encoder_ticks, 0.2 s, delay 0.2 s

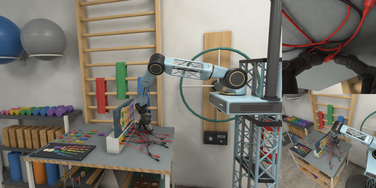R joints -1 73 -37 91 -146 -33 -169, 643 -358 807, -19 -26 -95, 59 -80 10, 18, tips 0 -22 157, 30 123 158, 0 20 160, -30 123 158. Torso joints 664. Camera 542 1211 1394, 10 -98 -15, -99 -10 -4
2032,2884,1632,3080,383,1676,126,18,0,-22,157,30,123,158,0,20,160,-30,123,158,664

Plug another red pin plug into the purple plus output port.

2033,2879,1631,3083,383,1677,124,18,0,-21,158,30,125,157,0,19,160,-30,125,157,664
